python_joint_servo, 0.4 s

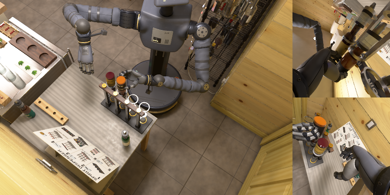R joints 127 81 -91 117 97 -84 24, 441 -340 342, 0 0 -100, 97 25 0, 58, tips 15 10 124, 21 83 125, 4 83 125, -12 83 122, -28 86 109. L joints 47 18 -62 112 25 -6 -76, 494 -159 301, 77 -51 38, 55 83 1, 41, tips 15 -19 124, 21 -75 125, 4 -75 125, -12 -72 121, -28 -71 109. Torso joints 620. Base. Camera 1079 31 1463, -42 -4 -91, -19 98 4
right.servo_j([2.215, 1.405, -1.590, 2.035, 1.694, -1.473, 0.416])
right.gripper.move(0.058)
right.move_thumb(0.015, 0.010, 0.124)
right.move_index(0.021, 0.083, 0.125)
right.move_middle(0.004, 0.083, 0.125)
right.move_ring(-0.012, 0.083, 0.122)
right.move_little(-0.028, 0.086, 0.109)
left.servo_j([0.823, 0.306, -1.077, 1.949, 0.433, -0.113, -1.333])
left.gripper.move(0.041)
left.move_thumb(0.015, -0.019, 0.124)
left.move_index(0.021, -0.075, 0.125)
left.move_middle(0.004, -0.075, 0.125)
left.move_ring(-0.012, -0.072, 0.121)
left.move_little(-0.028, -0.071, 0.109)
torso.move(0.620)
base.move(0.000, 0.000, 0.000)

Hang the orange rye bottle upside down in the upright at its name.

right.servo_j([2.216, 1.406, -1.590, 2.036, 1.694, -1.474, 0.417])
left.servo_j([0.814, 0.308, -1.081, 1.946, 0.427, -0.103, -1.336])
left.gripper.move(0.026)
left.move_thumb(0.016, -0.056, 0.112)
left.move_index(0.021, -0.055, 0.120)
left.move_middle(0.004, -0.063, 0.122)
left.move_ring(-0.012, -0.067, 0.121)
